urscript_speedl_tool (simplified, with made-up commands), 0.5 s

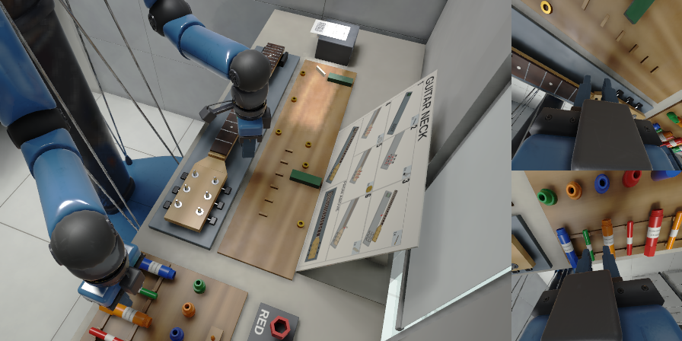R -206 659 192, 0 100 0, -35 0 -94, 23. L 4 658 527, -1 100 -1, 10 0 -99, 23. Base. Camera 742, 3 82 57, 100 -3 0

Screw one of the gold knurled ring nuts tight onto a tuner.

right: speedl(in_tool([0.000, 0.000, 0.000, 0.00, 0.00, 0.00]), a=5)
right: rq_move(191)
left: speedl(in_tool([0.242, -0.073, 0.002, 0.01, 0.00, -0.86]), a=5)
left: rq_move(191)
set_base([0.000, 0.000, 0.000])
